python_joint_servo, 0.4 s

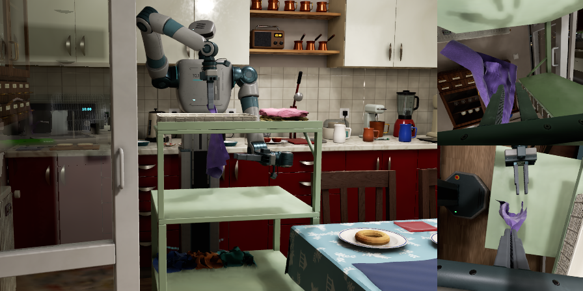R joints 131 15 -129 103 -52 60 -26, 567 -55 1212, 0 3 -100, 100 0 0, 2. L joints 15 4 7 81 97 -85 96, 603 67 981, 20 -97 10, 98 20 0, 25. Torso joints 840. Base. Camera 2793 -467 1301, -97 20 -12, 20 98 1
right.servo_j([2.281, 0.263, -2.249, 1.789, -0.903, 1.049, -0.462])
right.gripper.move(0.002)
left.servo_j([0.261, 0.067, 0.123, 1.417, 1.700, -1.486, 1.672])
left.gripper.move(0.025)
torso.move(0.840)
base.move(0.000, 0.000, 0.000)

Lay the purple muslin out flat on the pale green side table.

right.servo_j([2.280, 0.264, -2.249, 1.789, -0.903, 1.050, -0.463])
right.gripper.move(0.000)
left.servo_j([0.268, 0.047, 0.104, 1.412, 1.682, -1.469, 1.671])
